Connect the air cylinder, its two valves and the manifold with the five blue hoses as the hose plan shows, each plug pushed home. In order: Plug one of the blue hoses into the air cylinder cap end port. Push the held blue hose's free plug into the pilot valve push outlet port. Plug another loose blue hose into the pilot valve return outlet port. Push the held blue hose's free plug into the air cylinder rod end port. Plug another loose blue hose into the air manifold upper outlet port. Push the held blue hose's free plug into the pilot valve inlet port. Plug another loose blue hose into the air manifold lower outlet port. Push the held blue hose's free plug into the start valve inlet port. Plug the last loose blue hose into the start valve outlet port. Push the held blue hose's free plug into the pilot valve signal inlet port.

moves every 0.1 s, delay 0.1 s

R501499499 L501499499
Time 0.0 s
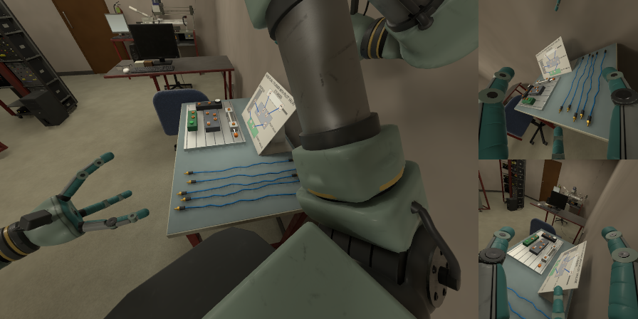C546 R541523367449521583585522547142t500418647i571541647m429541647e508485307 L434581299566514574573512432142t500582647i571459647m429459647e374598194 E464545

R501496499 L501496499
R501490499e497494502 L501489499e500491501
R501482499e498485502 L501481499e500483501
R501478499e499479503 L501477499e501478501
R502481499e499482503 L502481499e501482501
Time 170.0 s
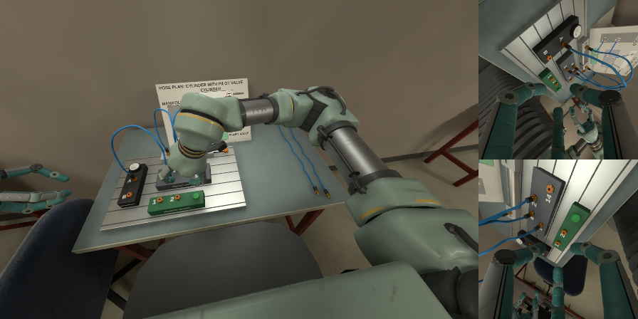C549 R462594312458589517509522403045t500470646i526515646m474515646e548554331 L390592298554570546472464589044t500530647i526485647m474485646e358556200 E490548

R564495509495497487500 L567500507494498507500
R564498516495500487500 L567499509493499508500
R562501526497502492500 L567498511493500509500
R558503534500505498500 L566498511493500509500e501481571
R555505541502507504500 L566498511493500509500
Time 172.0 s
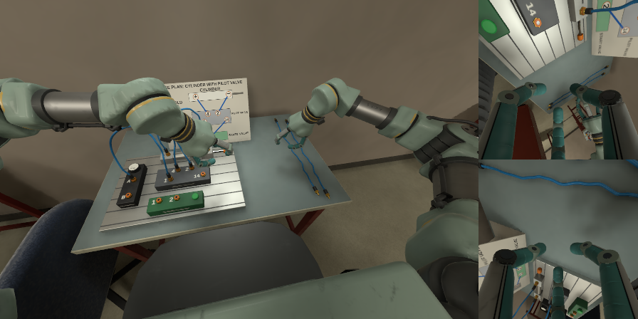C549 R548613370474593525483521404045t500470646i526515646m474515646e615563306 L485588331536583542463471588044t500530647i526485647m474485646e395536292 E490548

R540529522493505484500 L507495514507496493500
R539528522493505485500
R534524518494505487500
R527518514495504489500
R516510508
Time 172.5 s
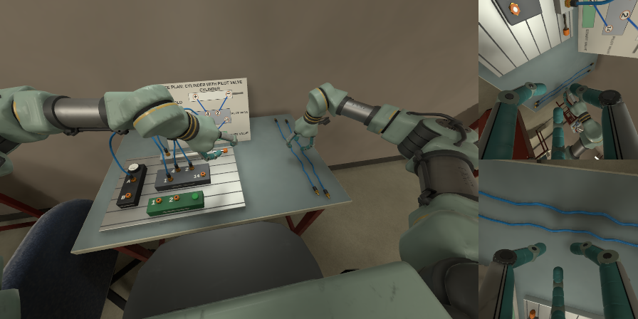C549 R565626379496599515480514403045t500470646i526515646m474515646e609563311 L488586336540577550457468584044t500530647i526485647m474485646e395540293 E490548

hold
R502500500
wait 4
R498498499 L499499499
R497498499 L498499499
hold
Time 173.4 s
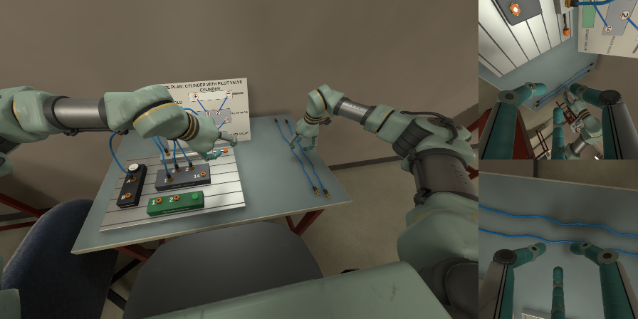C549 R569628380501599514479514403045t500470646i526515646m474515646e607563313 L487586336540577550457468584044t500530647i526485647m474485646e395540293 E490548

hold
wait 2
Rt500498501i502501501m498501501
Rt500485504i513507504m487507504
Rt500467504i529517504m471517504
Rt500459501i538522500m462522500
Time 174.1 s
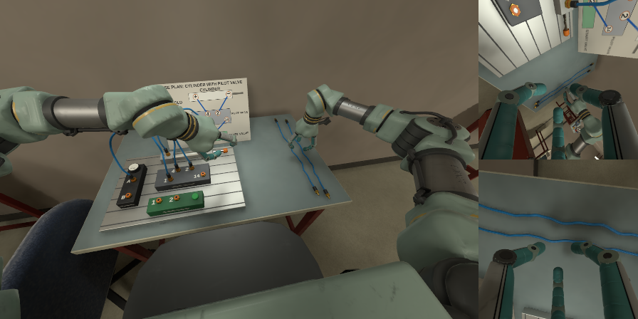C549 R568628381501599514479514403053t500465648i530517648m470517648e606563313 L487586336540577550457468584044t500530647i526485647m474485646e394540293 E490548

Rt500466496i532519496m469519496
Rt500480495i518511495m482511495
Rt500491497
hold
hold
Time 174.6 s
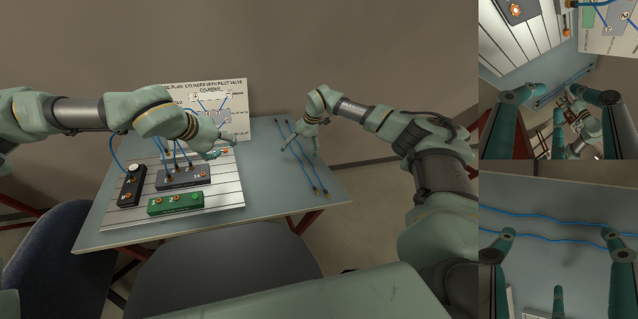C549 R568628381501599514479514403142t500419647i570541647m430541647e606563313 L487586336540577550457468584044t500530647i526485647m474485646e395540293 E490548

R500500499499500500500t500505500i497498500m503498500
R500502499498499500500t500514500i490494500m510494500
R500504499497499500500i490494500m510494500
R501505499497498500500t500510500i491494500m509494500
R502505500496498500500t500506500i491494500m509494500
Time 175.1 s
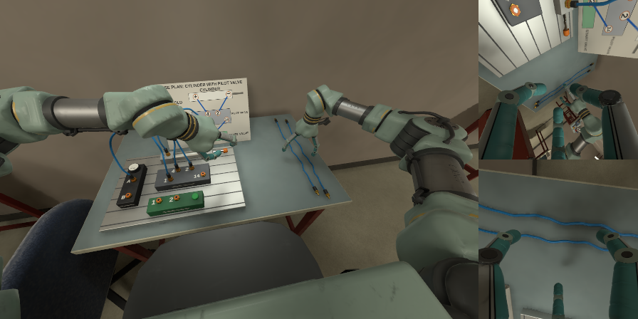C549 R568629381501599512480512403126t500430647i562536647m438536647e606563314 L487586336540577550457468584044t500530647i526485647m474485646e394540293 E490548

R502506500496498500500t500504500i490494500m510494500
R502506500496498500500t500504500i490495500m510495500
R501507500496498500500t500506500i490495500m510495500
R501506500496498500500t500508500i490494500m510494500
R501506500496498500500t500509500i490494499m510494499
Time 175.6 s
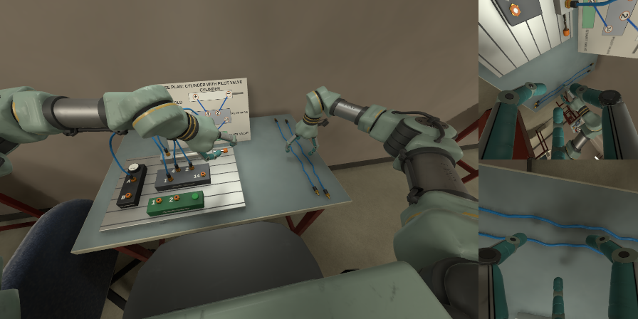C549 R569632381500600506483506402099t500438647i548528647m452528647e603564315 L487586336540577550457468584044t500530647i526485647m474485646e395540293 E490548

R502507500496498500500t500509500i490494495m510494495
R501510499497498500500t500508500i490494491m510494491
R501517499498499500500t500508500i489493488m511493488
R500523499t500511495i490494491m510494491
R500524499t500512491i491495495m509495495
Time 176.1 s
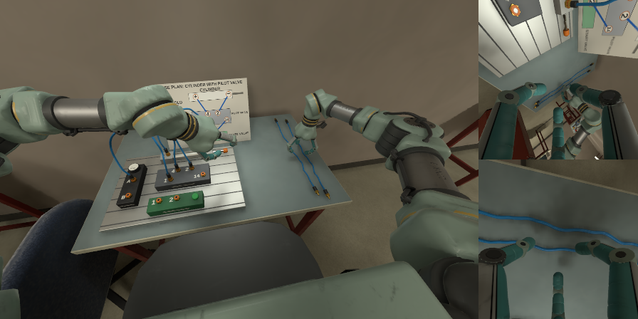C549 R570636381500600501486501401067t500451647i532519640m467519640e600566317 L487586336540577550457468584044t500530647i526485647m474485646e395540293 E490548

R499520499t500511488i492495498m508496498
R499514499t500512490i494497499
R499509498t500509494i495498499m505497499
R499504498t500507498i497499500m503498500
Rt500505500
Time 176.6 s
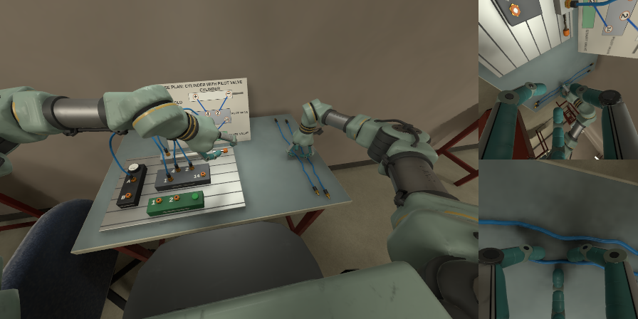C549 R570646381500600500486500401033t500471633i519511633m480511633e598571317 L487586336540577550457468584044t500530647i526485647m474485646e395540293 E490548

Rt500505500
Rt500505500
Rt500504499i497498498m503498498
Rt500502500i500499500m500500499
R500499499i501500500m499500500
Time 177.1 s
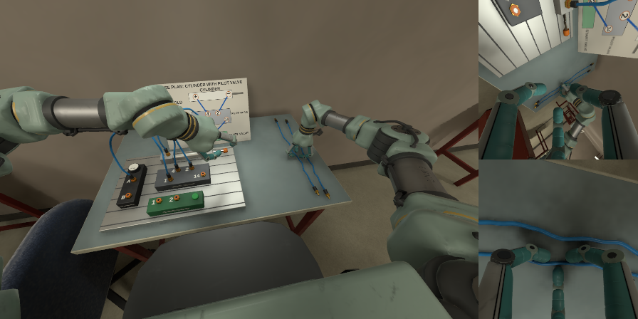C549 R570646381500600500486500401025t500479632i517510632m483510632e598571317 L487586336540577550457468584044t500530647i526485647m474485646e395540293 E490548

Rm499501501
R499500499
R499500498
Rt500505500i496498500m504498500
hold
Rm504498500
R500501499t500504500i496498500m504498500
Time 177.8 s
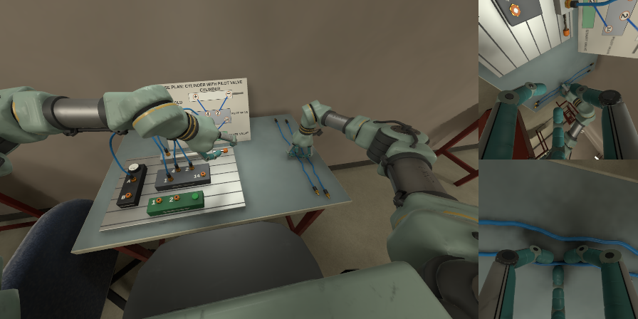C549 R570646381500600500486500401018t500484632i515508632m485509632e598571318 L487586336540577550457468584044t500530647i526485647m474485646e395540293 E490548

Ri496498500m504498500
R500500499t500504500m504498500
Rt500504500i496498500m504497500
R500500498t500504500i496498500m504497500
Rt500504500i496498500m504497500
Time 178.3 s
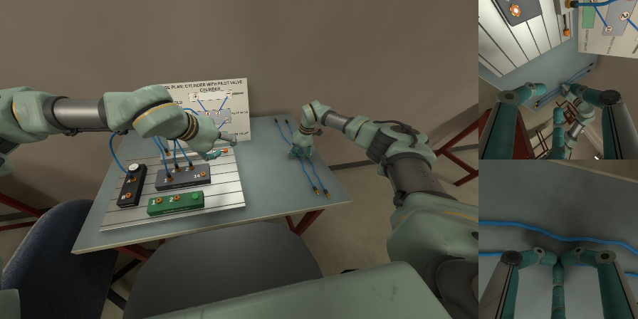C549 R570646382500600500486500401008t500489632i511506632m490506633e597571318 L487586336540577550457468584044t500530647i526485647m474485646e395540293 E490548

Rt500505500i495497500m505497500
Rt500503499
Rt500500499i499499499m503498499
Rt500504497i495497496m505497496 L500500499
R500499499t500506496i493496495m507496495 L503502499500500501500
R500494499 L505504498499500501500
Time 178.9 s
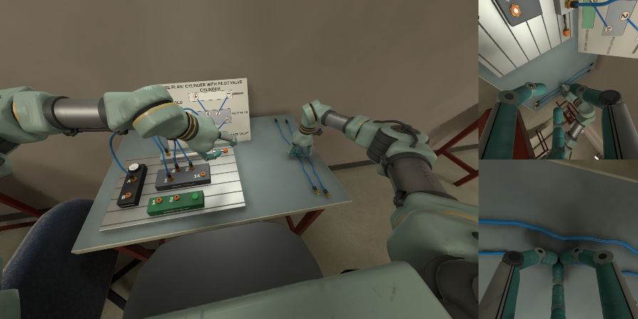C549 R570646382500600500486500401006t500490634i510505634m490505634e598571318 L487586336540577550457468584044t500530647i526485647m474485646e395540293 E490548

R500486498 L509507498498499502500
R500476498 L511509498498499502500
R497465497500502501500 L513511498498499502500
R492458496501504502500 L514512497498499502500
R482458494503509505500 L513513497497499502500
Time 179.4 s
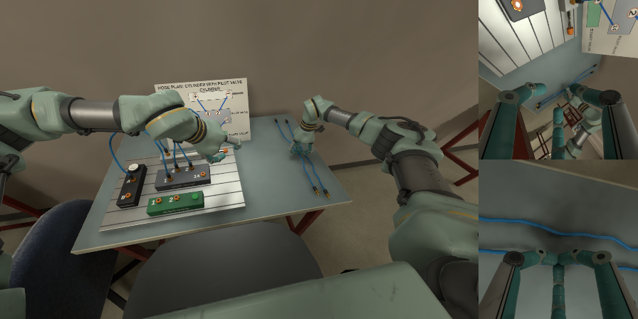C549 R570640381500600500485500401004t500491633i508504633m491506634e599568317 L491590336538579548457469585044t500530647i526485647m474485646e399540296 E490548

R473464492505514508500 L513513497497499502500
R467470490506517510500 L513512498497499502500
R465473490507518511500 L514512498497499502500
R464473489507518511500 L514512498497499502500
R464473489507519512500 L513512498498498502500
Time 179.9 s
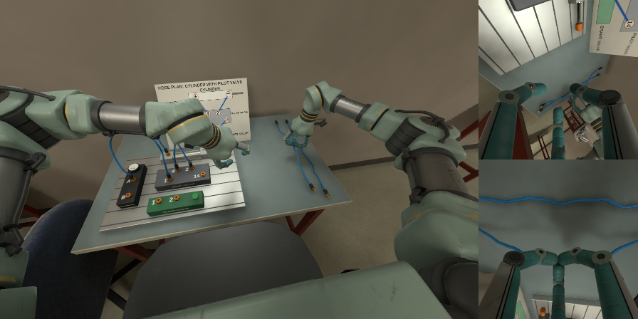C549 R559625379490599508466504406004t500491634i509504633m491506634e604563314 L497596335535582545457471585044t500530647i526485647m474485646e407542301 E490548

R464473489506519512500 L513512498498498502500
R464473489506519512500 L513512498497499502500
R465471489506518511500 L513512498497499502500
R468470490506516510500 L514512498497499502500
R476471492505512507500 L514512498498499502500
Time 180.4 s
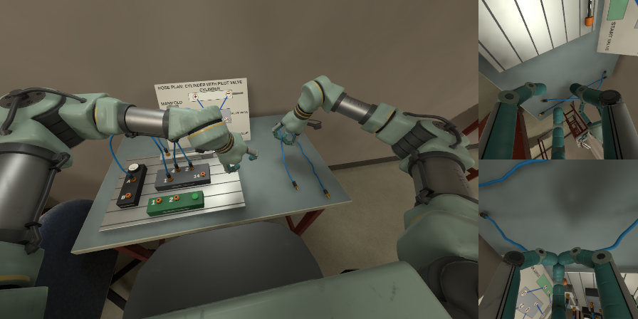C549 R544614375477595523441505420004t500491633i509503633m491506634e607565312 L503602335531585542456474586044t500530647i526485647m474485646e415544304 E490548

R484474494503508505500 L513512498498499502500
R490475496501505503500 L513512498497499502500
R492476497501503502500 L513512498497499502500
R493475498501502502500 L514512497497499502500
R494477497 L513512497498499502500e521505505
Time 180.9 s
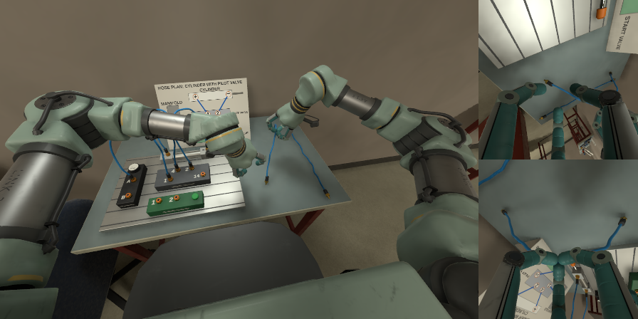C549 R536603373474592530431504428004t500491634i509503633m491506634e607562313 L509608335528588539455476586044t500530647i526485647m474485646e423547307 E490548

R495486497501501501500 L513512498498498502500e520503504
R495496497 L513512498497498502500e519503504
R497505498500501500500 L511510498e516505503
R498506499 L509506498498500501500e514507503
R499506499 L505504498499500501500
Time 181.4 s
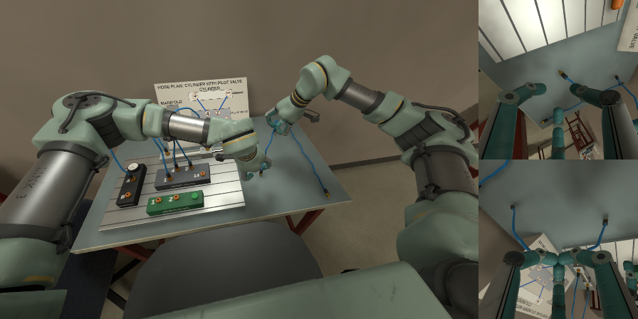C549 R534598372473591531429503429004t500491633i509503633m491506634e606560314 L515613334524590536454478586044t500530647i526485647m474485646e431548309 E490548

hold
hold
hold
L499499499
hold
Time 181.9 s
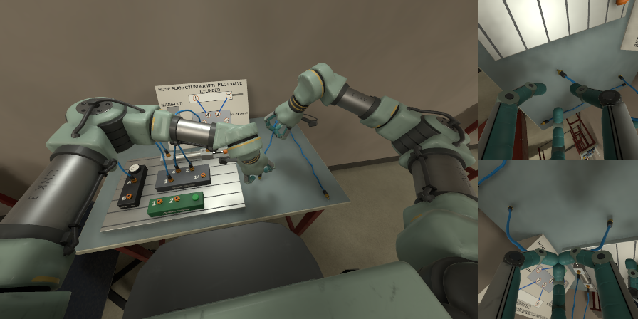C549 R534602373473591531429503429004t500491633i509503633m491506634e606562313 L516616334524591535454479586044t500530647i526485647m474485646e433551310 E490548

L500501502498501501500
L501504506495503502500
L503509511490505504500
L504514517486508505500
L506517521482509506500
L506518523481510507500
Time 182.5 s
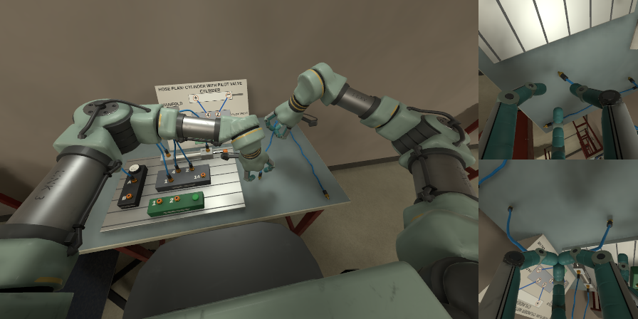C549 R534602373473591531429503429004t500491633i509503633m491506634e606562313 L517619337521595525459485590044t500530647i526485647m474485646e436552310 E490548

L506516520482510506500
L505514517485509505500
L503509511490506503500
L501504505
L500500501498501500500
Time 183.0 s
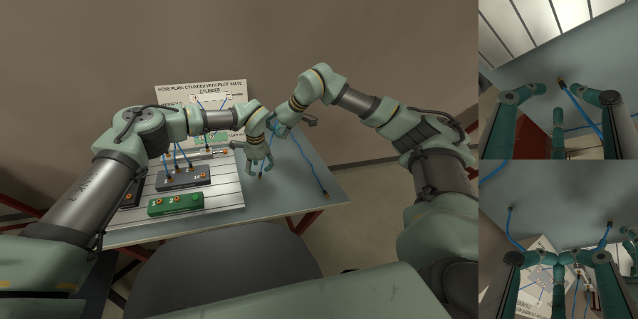C549 R534602372473591531429503429004t500491633i509503633m491506634e606562313 L519627345514599498472506596044t500530647i526485647m474485646e450556311 E490548

L499499499
L499499499500500500500
hold
Lt500496500i496502500m503502500
L501504499m504502500
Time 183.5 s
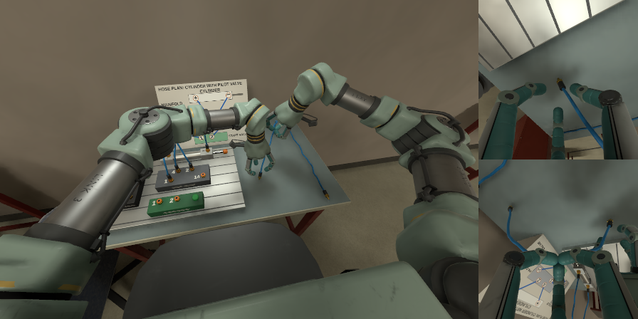C549 R534602372473591531429503429004t500491633i509503633m491506634e606562313 L519627346514599496473508596044t500530647i526485647m474485646e452557311 E490548

L502510499t500498500i499501500m501501500
L504520500t500494498i493504498m506504498
L506525501t500499500i499501500m501501500
L506525501
L505519500i502499501
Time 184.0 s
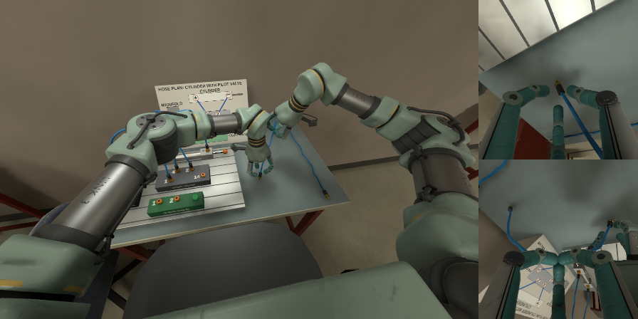C549 R534602372473591531429503429004t500491633i509503633m491506634e606562313 L520632346514599496473508596032t500524646i521488646m479488645e454561310 E490548

L502511500t500501500
hold
hold
Lt500496500i496502500m503501500
Lt500495500m504502500
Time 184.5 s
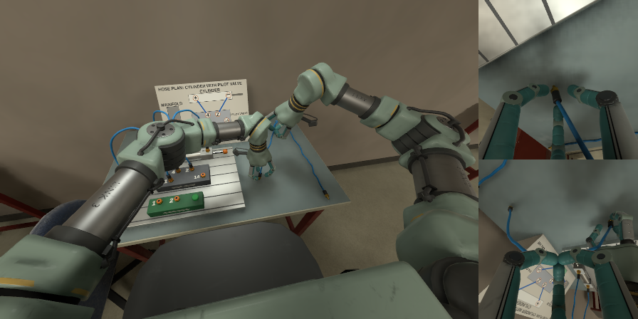C549 R534602372473591531429503429004t500491633i509503633m491506634e606562313 L522639347514599496473508596035t500525647i522488647m478487646e457565310 E490548

Lt500495500i495503500
Lt500495500i495503500m504502500
Lt500495500i495503500m503502500
Lt500495500i495503500m503502500
Lt500495500i495503500m504502500
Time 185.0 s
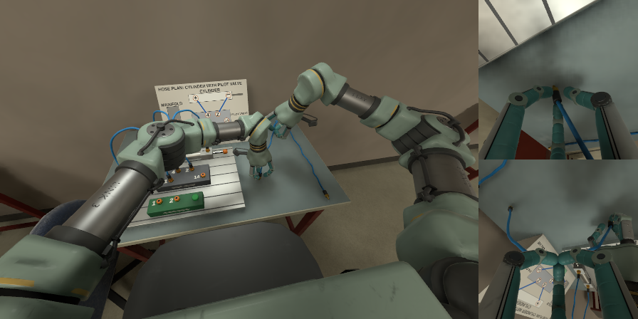C549 R534602372473591531429503429004t500491633i509503633m491506634e606562313 L522639347514599496473508596021t500518647i515491647m483490646e457565310 E490548

Lt500495500i495503499m504502500
Lt500495500i499501499m504502500
Lt500500499m504502500
Lt500495497i491505495m506504496
Lt500490495i484509492m512508493
